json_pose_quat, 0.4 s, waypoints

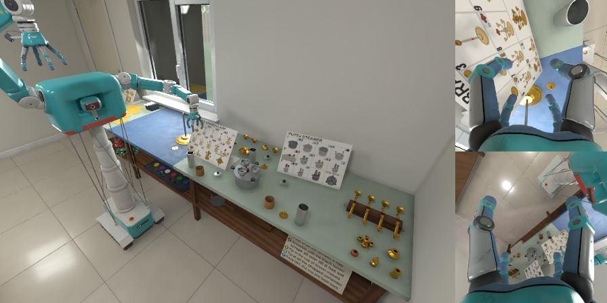R 365 -209 787, 0 0 -100, 0 100 0, 126, tips 0 -73 123, 72 0 123, 0 72 123, -72 0 123. L 511 485 256, 0 0 -100, 44 -90 0, 80, tips 0 47 123, 46 0 123, 0 -47 123, -46 0 123. Base. Camera 1570 -492 970, -51 66 -55, 79 61 0
{"right": {"position": [0.365, -0.209, 0.787], "rotation": [0.001, 0.000, -1.000, -0.001], "gripper": 0.126, "thumb": [0.000, -0.073, 0.123], "index": [0.072, 0.000, 0.123], "middle": [0.000, 0.072, 0.123], "ring": [-0.072, 0.000, 0.123]}, "left": {"position": [0.511, 0.485, 0.256], "rotation": [0.002, 0.974, 0.227, 0.002], "gripper": 0.080, "thumb": [0.000, 0.047, 0.123], "index": [0.046, 0.000, 0.123], "middle": [0.000, -0.047, 0.123], "ring": [-0.046, 0.000, 0.123]}, "base": [0.000, 0.000, 0.000]}

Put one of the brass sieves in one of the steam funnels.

{"left": {"position": [0.405, 0.422, 0.196], "rotation": [0.002, 0.961, 0.277, 0.001], "index": [0.047, 0.000, 0.123], "ring": [-0.047, 0.000, 0.123]}}
